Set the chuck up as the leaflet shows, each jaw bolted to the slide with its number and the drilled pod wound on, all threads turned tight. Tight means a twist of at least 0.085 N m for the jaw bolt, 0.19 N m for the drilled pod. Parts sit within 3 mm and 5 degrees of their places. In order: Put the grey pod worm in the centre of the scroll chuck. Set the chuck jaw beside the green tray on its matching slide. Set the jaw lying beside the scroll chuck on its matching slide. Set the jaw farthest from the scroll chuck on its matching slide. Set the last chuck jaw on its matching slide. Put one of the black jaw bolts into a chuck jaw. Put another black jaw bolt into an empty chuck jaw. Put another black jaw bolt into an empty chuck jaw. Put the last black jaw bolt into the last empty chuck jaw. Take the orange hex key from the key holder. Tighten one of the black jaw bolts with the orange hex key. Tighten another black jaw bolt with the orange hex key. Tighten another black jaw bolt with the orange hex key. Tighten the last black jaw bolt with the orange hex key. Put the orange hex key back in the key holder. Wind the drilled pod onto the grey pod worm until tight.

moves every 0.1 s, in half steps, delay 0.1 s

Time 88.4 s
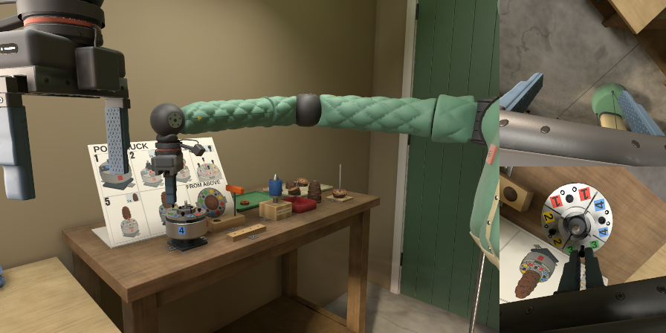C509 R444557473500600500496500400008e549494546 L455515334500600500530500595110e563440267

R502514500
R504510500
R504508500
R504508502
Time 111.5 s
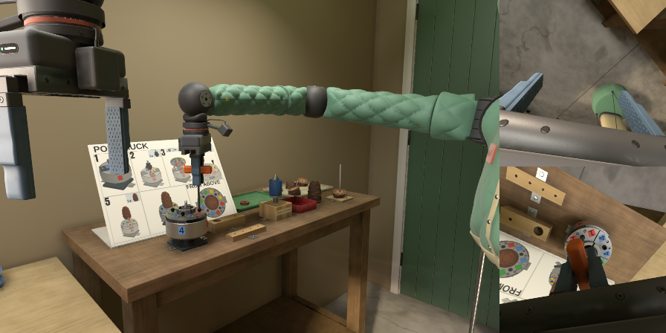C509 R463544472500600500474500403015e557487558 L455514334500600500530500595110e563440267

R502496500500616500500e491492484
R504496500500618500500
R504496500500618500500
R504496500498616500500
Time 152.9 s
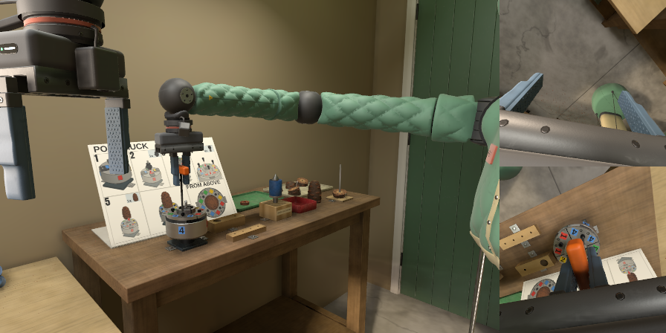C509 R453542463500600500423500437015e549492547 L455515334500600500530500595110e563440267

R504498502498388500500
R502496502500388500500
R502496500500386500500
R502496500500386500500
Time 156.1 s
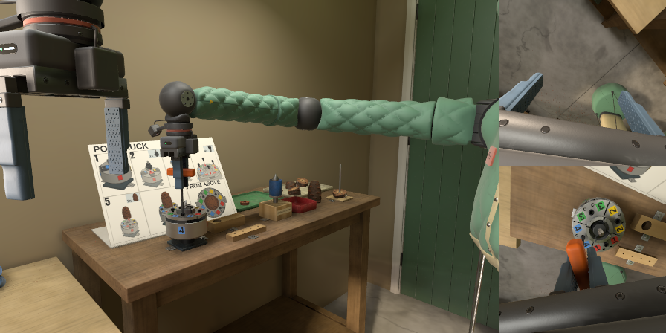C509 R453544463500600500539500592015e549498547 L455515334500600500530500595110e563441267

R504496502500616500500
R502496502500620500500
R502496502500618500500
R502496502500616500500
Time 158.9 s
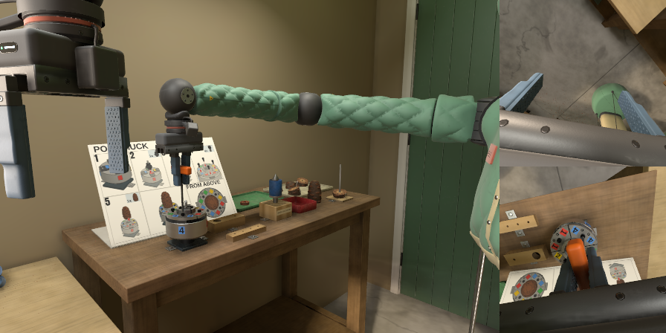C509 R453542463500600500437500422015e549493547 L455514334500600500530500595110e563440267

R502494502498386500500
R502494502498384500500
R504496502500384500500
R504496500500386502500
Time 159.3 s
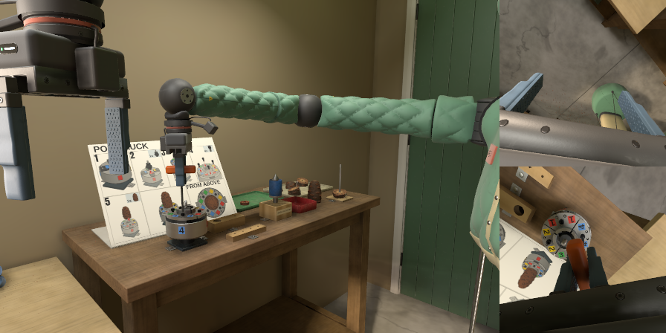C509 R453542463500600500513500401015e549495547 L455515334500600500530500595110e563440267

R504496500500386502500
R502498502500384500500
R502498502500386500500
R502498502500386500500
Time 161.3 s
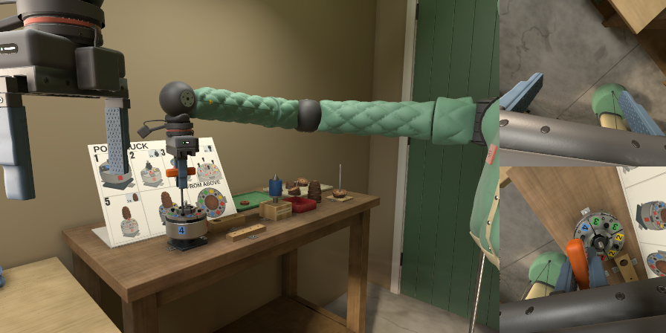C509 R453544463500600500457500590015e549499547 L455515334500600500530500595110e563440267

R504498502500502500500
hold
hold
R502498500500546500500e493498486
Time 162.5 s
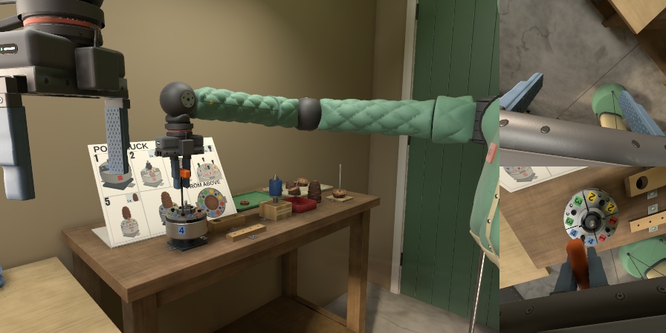C509 R453544463500600500585500552015e549498547 L455515334500600500530500595110e563440267

R502496500500618500500
R502496500500616500500
R502496502500616500500
R504496502500618500500
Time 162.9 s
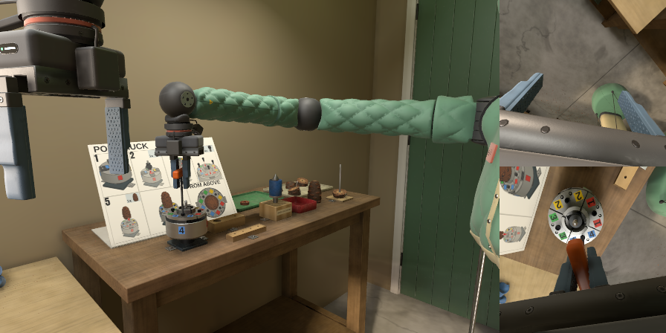C509 R453544463500600500596500473015e549498547 L455514334500600500530500595110e563440267

R504496502500618502500
R504496502500616500500e491498484
R502496502500620500500
R502496502500618500500
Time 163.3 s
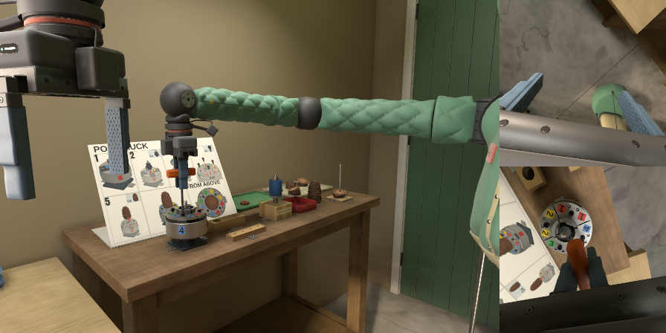C509 R453544463500600499544499410015e549497547 L455515334500600500530500595110e563440267

R504496502502616500500
R504496502500616500500
R504496502500618500500
R504496502500616500500
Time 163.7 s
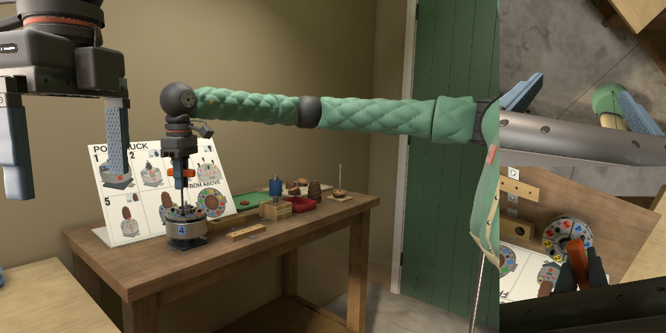C509 R453544463500600500462500407015e549496547 L455515334500600500530500595110e563440267

R504496502500616500500
R504496502500618498500
R502496502500616498500
R502496500500616500500
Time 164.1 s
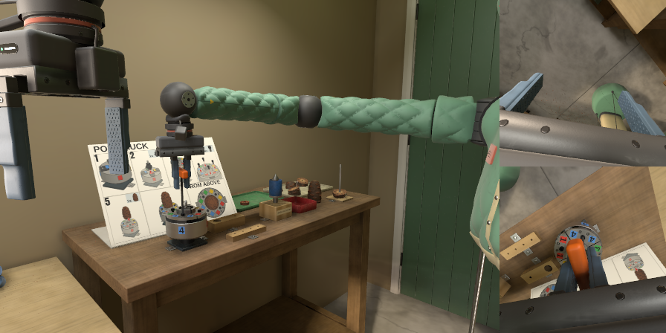C509 R453544463500600500403500475015e549496547 L455514334500600500530500595110e563440267

R504492500500578500500
R504486502500526500500
R502484502500466500500
R502488502500420500500
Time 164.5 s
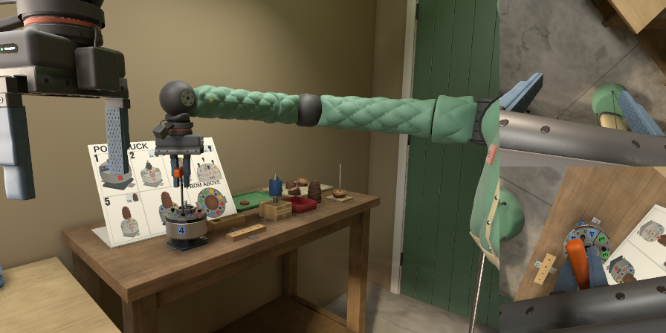C509 R453543463500600500400500506015e549495547 L455515334500600500530500595110e563440267

R504494500500394500500
R504498500498388500500
R502498502498386500500
R502496502500386500500
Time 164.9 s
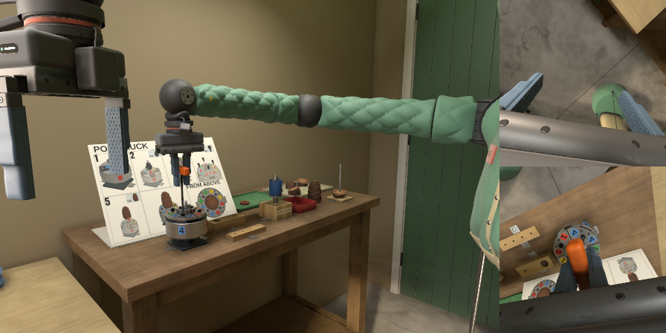C509 R453542463500600500423500437015e549495547 L455515334500600500530500595110e563440267

R502496502500386502500
R504498500500386502500
R504498502500386500500
R504496500500386500500
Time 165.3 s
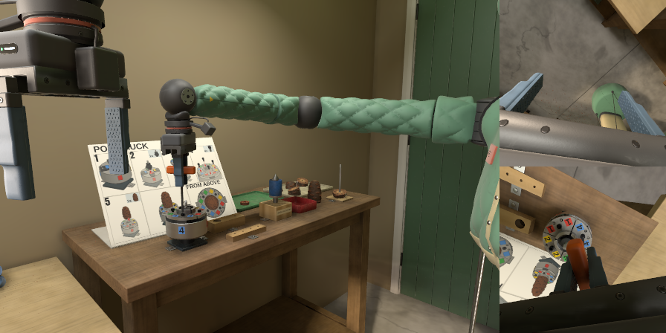C509 R453542463500600500492500400015e549496547 L455515334500600500530500595110e563440267

R502496500500384500500
R502496502500384500500
R502496502500386500500
R504496502498386500500
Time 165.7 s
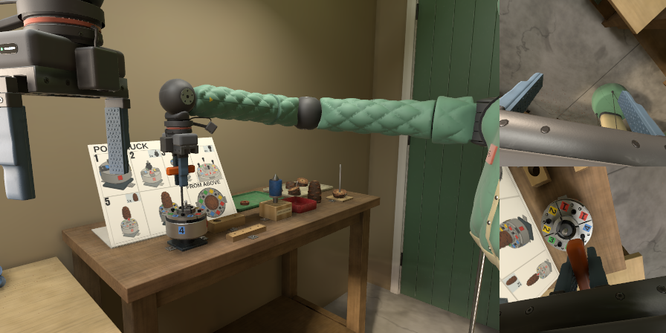C509 R453542463500600500575500434015e549497547 L455515334500600500530500595110e563440267

R504496502498386500500e493506488
R504496502500386500500
R502496500500384500500
R504498500500384500500
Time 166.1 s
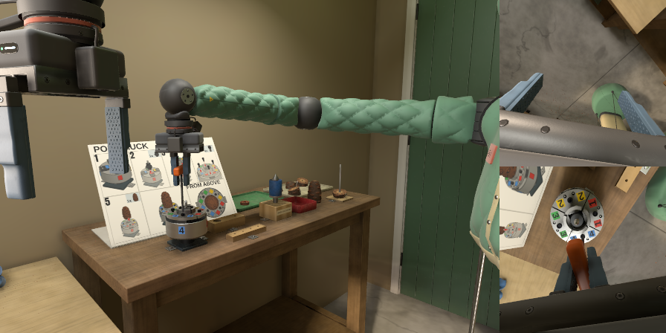C509 R453542463500600500600500509015e549497547 L455514334500600500530500595110e563440267

R504496502500386500500
R504496502500384502500
R502496502500388500500
R502496502500386500500
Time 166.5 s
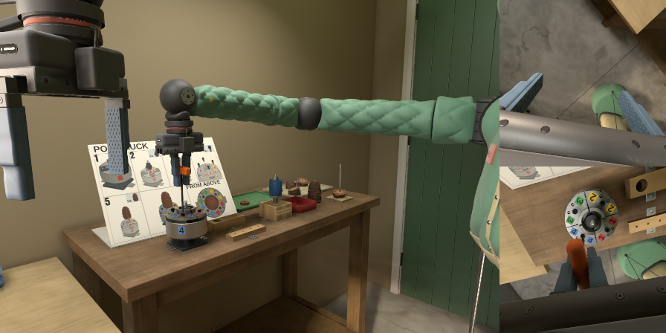C509 R453542463500600500570500571015e549498547 L455515334500600500530500595110e563440267

R502496502500384500500
R504496502500384500500
R504496502500384500500
R502496502500386500500
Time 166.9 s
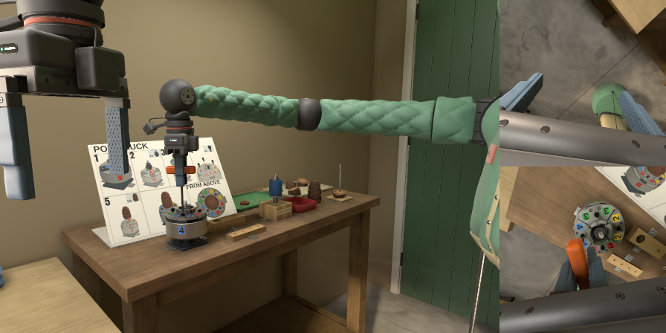C509 R453542463500600500496500600015e549498547 L455515334500600500530500595110e563440267

R502502502500412500500
R502508500500472500500
R504510500500510500500
R504504502500516500500
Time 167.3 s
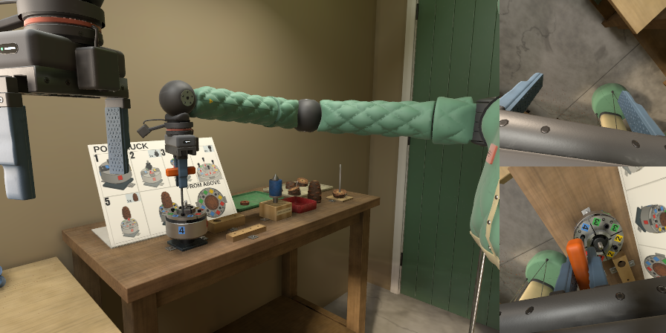C509 R453544463500600500454500589015e549499547 L455514334500600500530500595110e563440267

R504500502
hold
R504498502500500500500
R504498502500520500500
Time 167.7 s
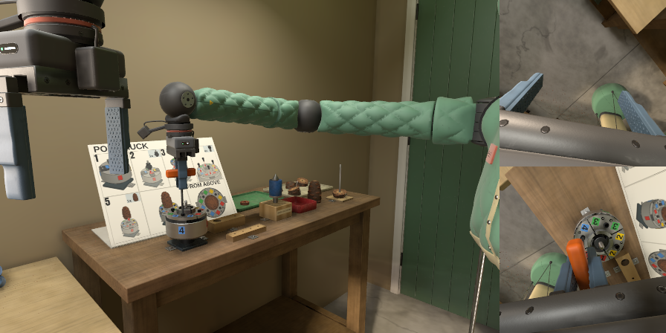C509 R453544463500600500458500591015e549500547 L455514334500600500530500595110e563440267

R502498502500564500500
R502496502500600500500
R502496502500616500500
R504496502500618500500
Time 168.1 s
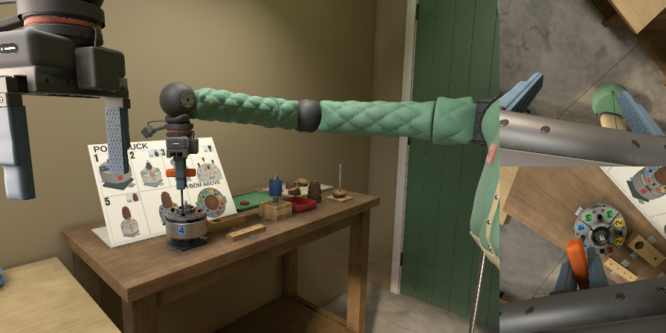C509 R453544463500600500505500600015e549500547 L455515334500600500530500595110e563440267

R504496502500620500500e491498484
R504496500500616500500
R504496500500618500500
R502496500500618500500
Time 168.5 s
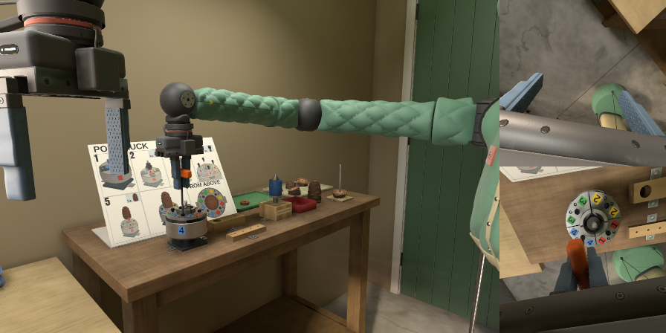C509 R453544463500600500578500562015e549499547 L455515334500600500530500595110e563441267

R502496502500616500500
R502496502500618500500
R504496502500618500500
R504496502500618500500
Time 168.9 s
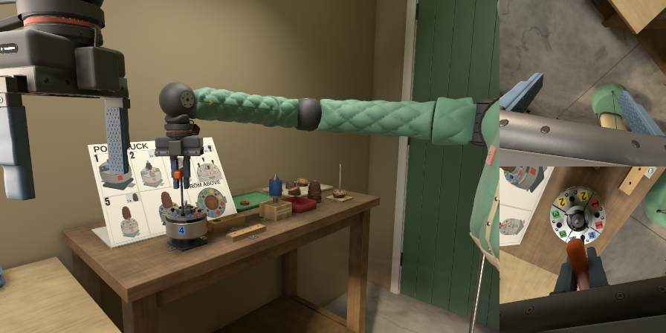C509 R453544463500600500599500483015e549498547 L455515334500600500530500595110e563441267

R504496502500616500500
R502496502500618500500
R502496502500616500500
R504496500500616500500
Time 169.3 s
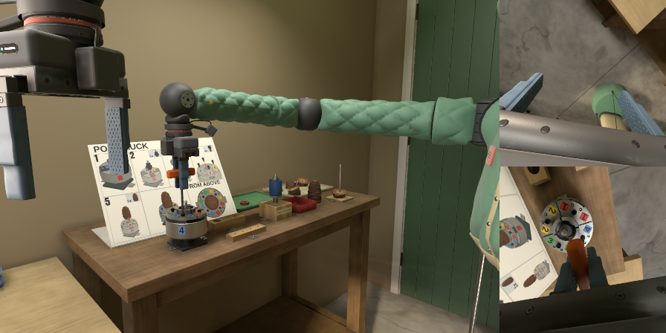C509 R453544463500600500553500415015e549498547 L455514334500600500530500595110e563441267

R504498500500616500500
R502498502500618500500
R502498502500620500500
R504498502500620500500
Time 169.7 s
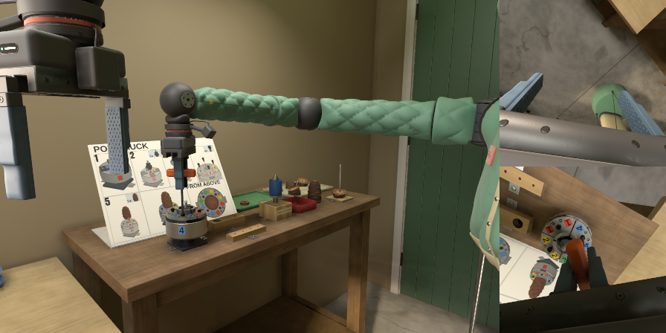C509 R453544463500600500476500403015e549498547 L455514334500600500530500595110e563441267

R504498502500622500500
R502498502500622500500
R502498502500606500500
R502498502500566500500
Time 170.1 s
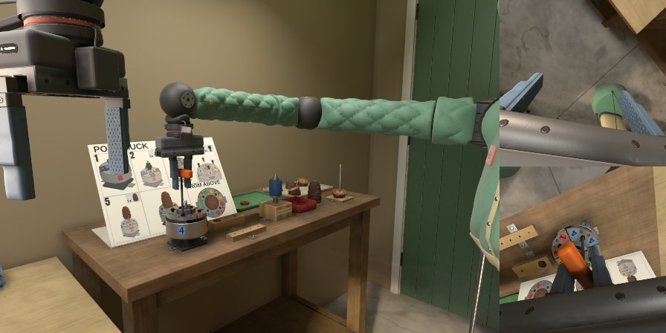C509 R453544463500600500412500452023e549497547 L455514334500600500530500595110e563441267

hold
hold
R502496502500498500500
R502494502500492500500
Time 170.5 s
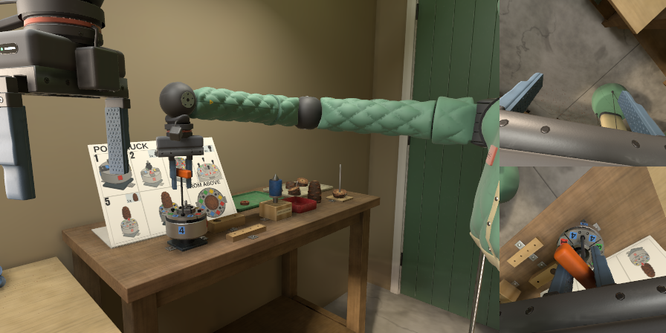C509 R453544463500600500406500466025e549497547 L455514334500600500530500595110e563441267

R504486502500494500500
R504476502500490500500
R504468502500456500500
R502464502498418502500
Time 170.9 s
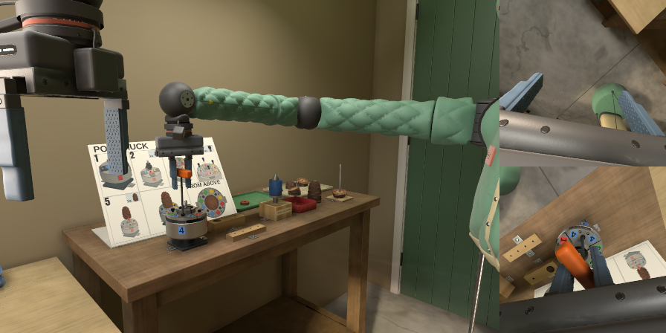C509 R453543463500600500414500449021e549496547 L455515335500600500530500595110e563441267

R502470504498398502500
R498478506500392500500
R495490510502392500500
R491502513500390500500
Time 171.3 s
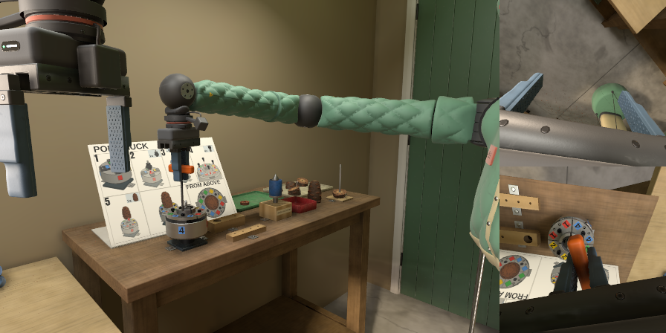C509 R453539464500600500463500407015e549495547 L456514334500600500530500595110e563441267

R487502517500392500500
R485500519500392500500
R487498519500390500500
R489498521502388502500
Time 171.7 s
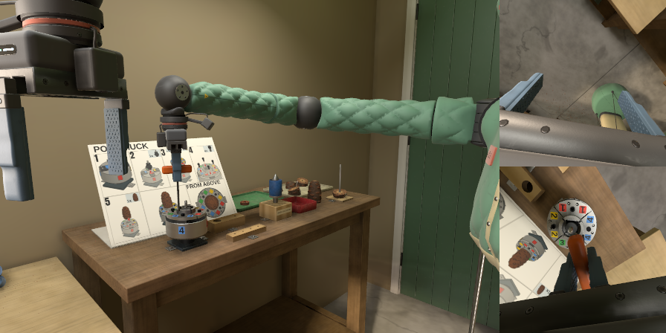C509 R449540467500600499538499407015e549497547 L455515334500600500530500595110e563441267

R489498521502388502500
R489496519502390500500e489502481
R489496517500388500500e489500481
R491498515500392500500
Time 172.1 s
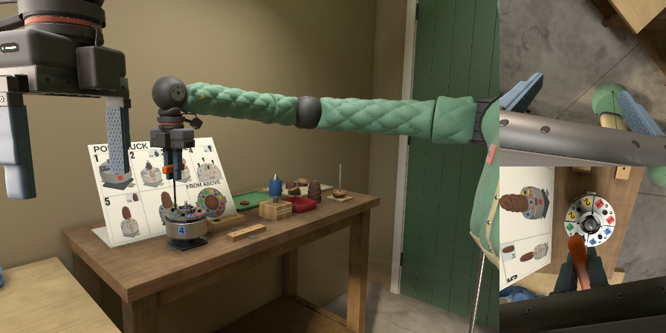C509 R447540471500600500593500462015e549497546 L455514335500600500530500595110e563440267

R495500512500390500500
R496492508500388500500
R498494506500388504500
R498500504500386504500
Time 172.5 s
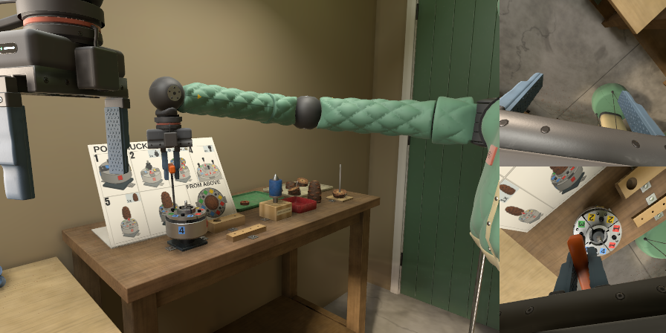C509 R445540472501600500592499539015e548496546 L455514334500600500530500595110e563441267

R500506504500386504500
R500510502500408502500
R502510502500452502500
R502508502500490502500
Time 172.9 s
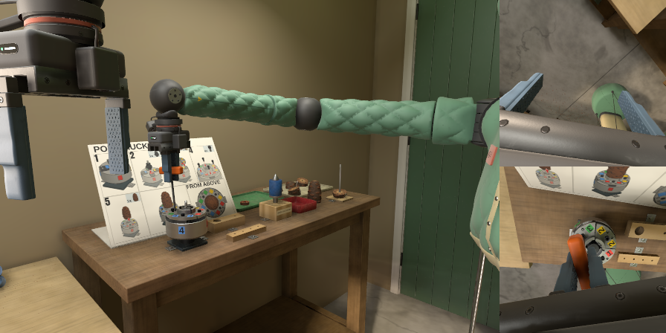C509 R445542473500600500545500589015e549498546 L455515334500600500530500595110e563441267

R502506502500510502500
R502508502500524500500
R502508502502536500500
R502508502500534500500
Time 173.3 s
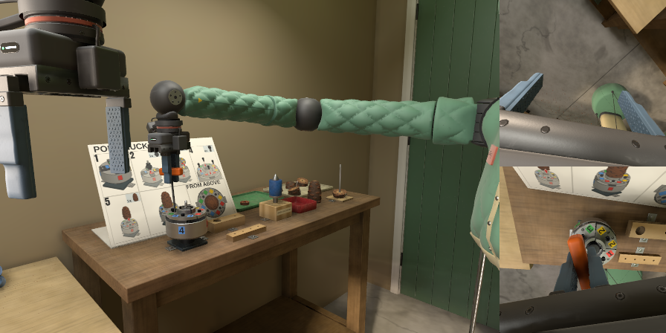C509 R445542473500600500553500585015e549498546 L455514334500600500530500595110e563441267

hold
hold
R502508502500502502500
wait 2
R504494500
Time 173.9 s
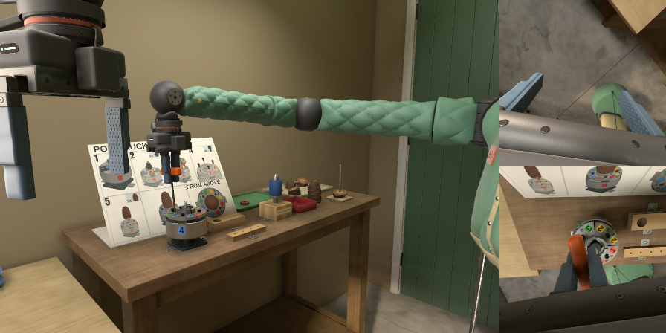C509 R445542473500600500562500578015e548498546 L455514334500600500530500595110e562441268

R504478500500494500500
R504462502500458500500
R504456502500418500500
R506468502500394500500
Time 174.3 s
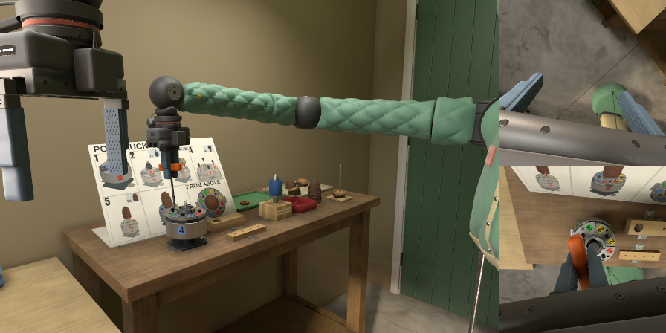C509 R444538473500600500546500589015e549497546 L455515334500600500530500595110e563441267

R504486500500388500500
R502496502500390500500
R502498502500396500500
R502498502500434500500
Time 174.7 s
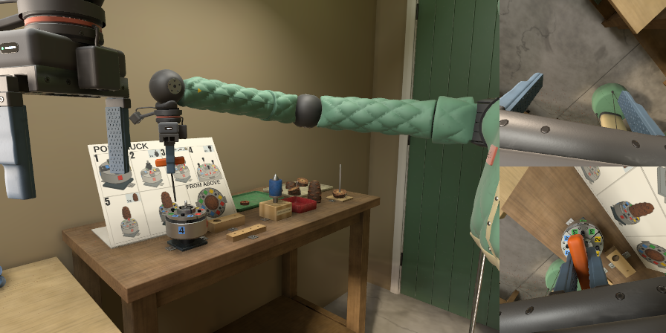C509 R445536473500600500469500595015e548495546 L455514334500600500530500595110e563441267

hold
R504496500500496500500
hold
R504498502
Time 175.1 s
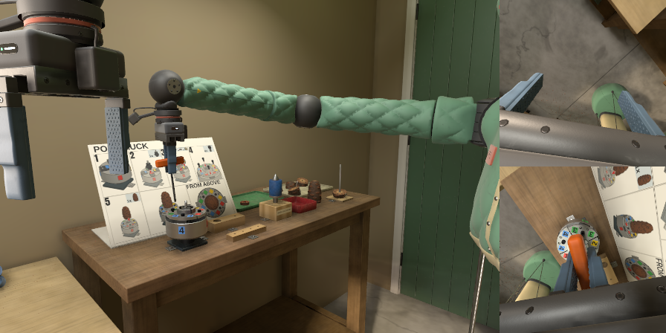C509 R445536473500600500451500587015e548495546 L455514334500600500530500595110e563441267

R504508502
R504518502
R504524502
R502522502
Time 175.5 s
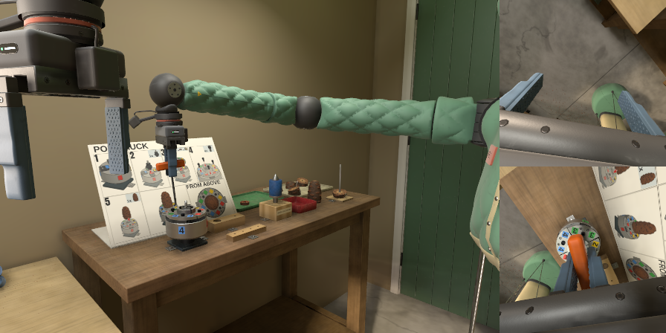C509 R445539473500600500451500587015e548497546 L455514334500600500530500595110e563441267

R502518502
R502512502
R504506502500504502500
R504504500500512502500
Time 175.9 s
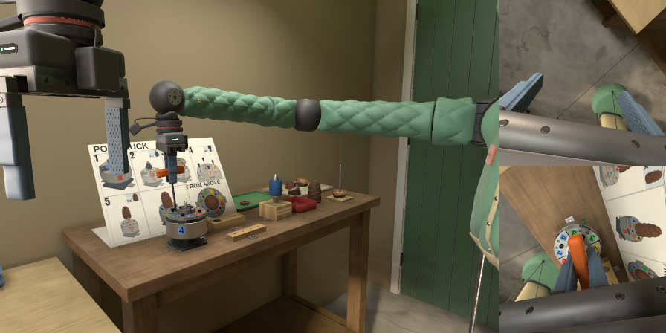C509 R445542473500600500452500587015e548499546 L455514334500600500530500595110e563441267

R504504500500524500500
R502504500498534498500
R502504500498538498500
R504504500498540500500
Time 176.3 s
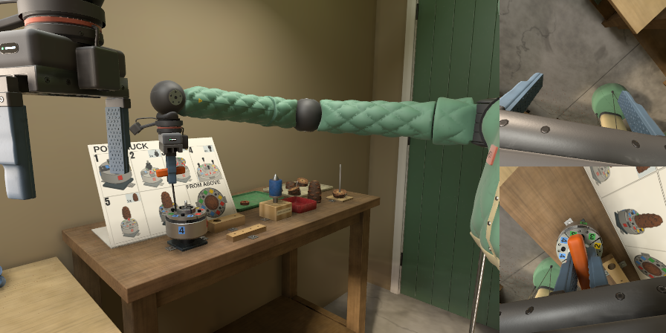C509 R445542473500600500468500595015e549499546 L455514334500600500530500595110e563441267

R504504500498540500500
R504504500498540500500
R504504500498540500500
R504504498498540500500
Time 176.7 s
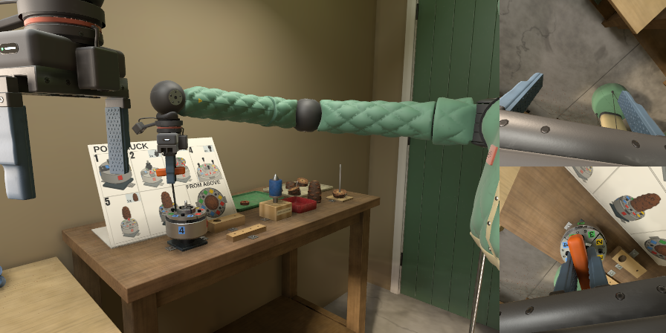C509 R445542473499600501495499600015e549499546 L455514334500600500530500595110e563441267

R504504498498540500500
R504504498498540500500
R504504498498540498500
R504504500498540498500
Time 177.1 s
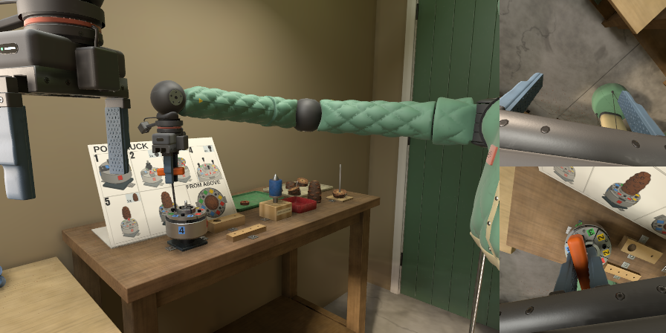C509 R445542473499600501523499597015e549499546 L455514334500600500530500595110e563441267

R504504498498540500500
R504504498496540500500
R504506498496540500500
R504506498498536500500
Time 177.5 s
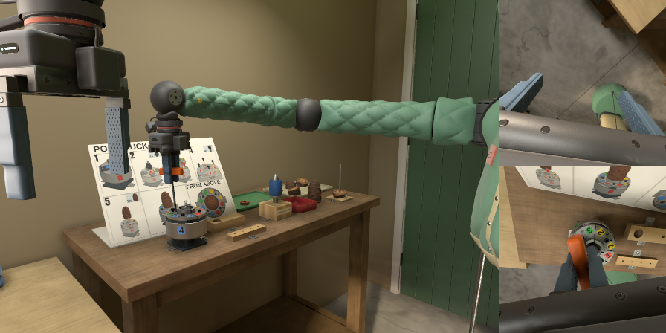C509 R445542473500600501549500587015e548499546 L455514334500600500530500595110e563441267

R504506498498524500500
hold
hold
hold
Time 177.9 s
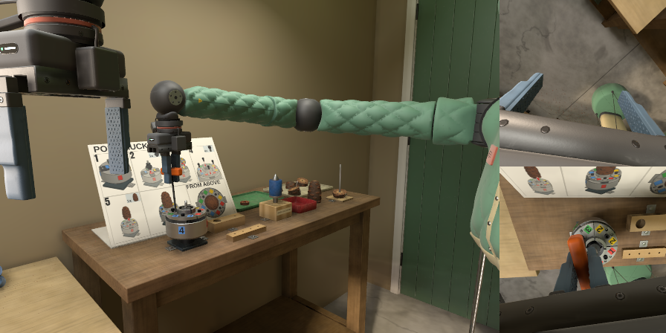C509 R445542473500600501561499579015e548499546 L455514334500600500530500595110e563441267

R502492498
R502476498496494500500
R502460500498458500500
R504456502500418502500
R506470502500394502500
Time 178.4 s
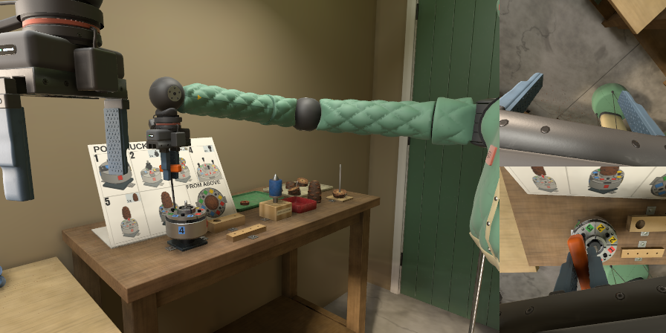C509 R445539473500600500552500585015e548497546 L455515334500600500530500595110e563441267

R506486502500390500500
R502496502500390500500
R500498502500398500500
R502498502500436500500
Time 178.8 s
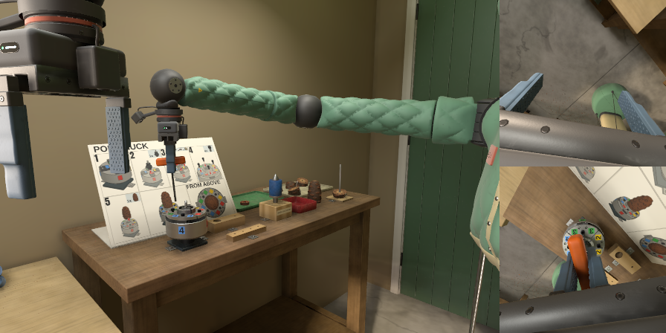C509 R445535473500600500478500598015e549496546 L455514334500600500530500595110e563441267

R504498500500476500500
hold
R504496502
R504496502500500500500
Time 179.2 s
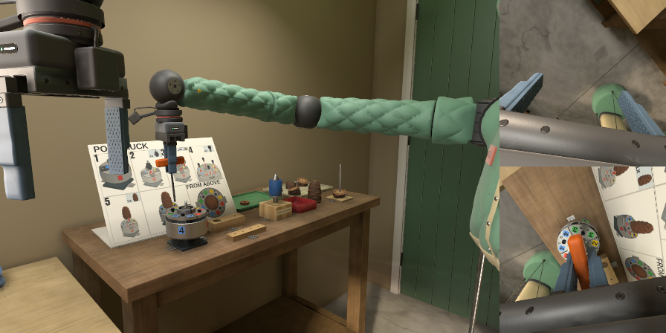C509 R445536473500600500451500587015e549496546 L455514334500600500530500595110e563441267

hold
R502504502
R502514502
R502522502
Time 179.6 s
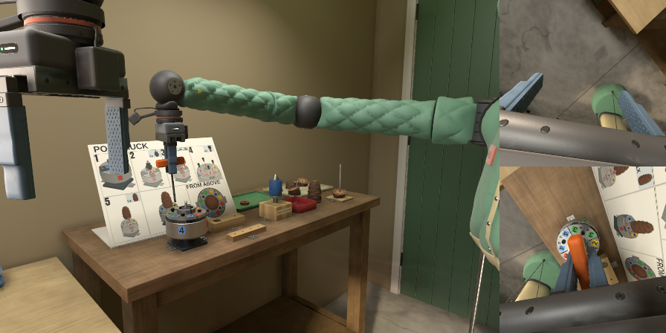C509 R445537473500600500451500587015e548496546 L455514334500600500530500595110e563441267

R502524502
R502520502
R504514502
R504508502500502500500
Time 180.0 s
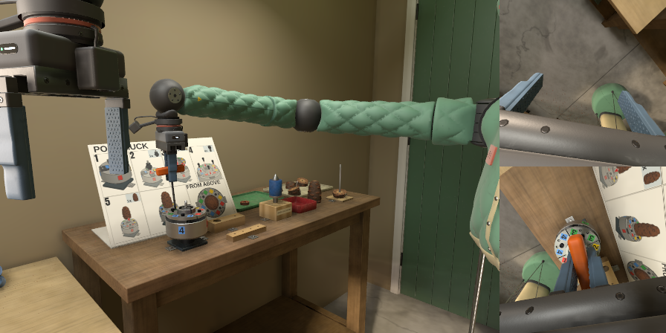C509 R445542473500600500451500587015e548499546 L455514334500600500530500595110e563441267

R502506502500508500500
R502504500500518500500
R502504500500530500500
R502504500500536500500
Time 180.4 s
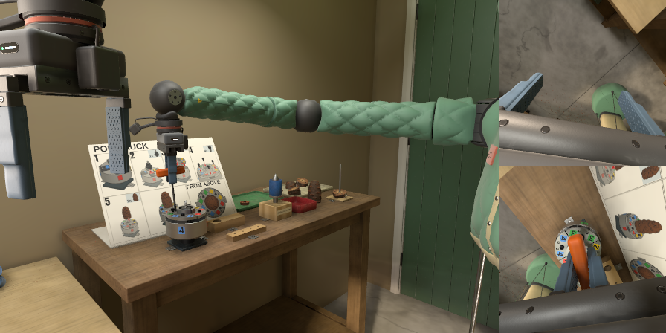C509 R445542473500600500459500591015e548500546 L455514334500600500530500595110e563441267

R502504500498540500500
R504504500498540500500
R504504500498540502500
R504504500498540500500
